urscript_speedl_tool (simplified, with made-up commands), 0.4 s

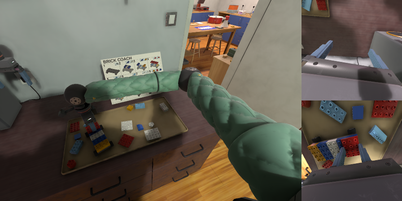R -303 534 404, -1 100 0, -62 0 78, 41. L -653 346 508, 0 100 0, -98 0 -21, 110. Camera 607, 0 66 75, 100 0 0

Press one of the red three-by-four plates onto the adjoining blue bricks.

right: speedl(in_tool([0.001, 0.001, -0.032, 0.00, 0.00, -0.02]), a=5)
right: rq_move(125)
left: speedl(in_tool([-0.002, 0.001, 0.002, 0.00, 0.00, 0.00]), a=5)
left: rq_move(0)
